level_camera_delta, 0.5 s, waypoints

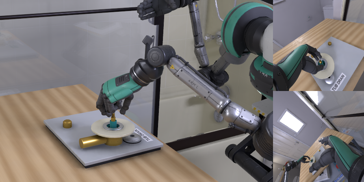R 80 261 1556, -16 13 -98, -98 11 18, 96, tips 15 -12 123, 21 106 124, 4 106 125, -13 107 122, -28 104 102. L -42 472 1138, -4 93 36, 99 0 11, 22, tips 15 -27 125, 23 -64 125, 6 -63 125, -9 -42 59, -22 -41 53. Camera 588, 1 34 94, 100 -4 0

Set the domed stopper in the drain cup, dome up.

R500500500 L506483502500500500512t500505500i500494500m500491500r499501508l500502505
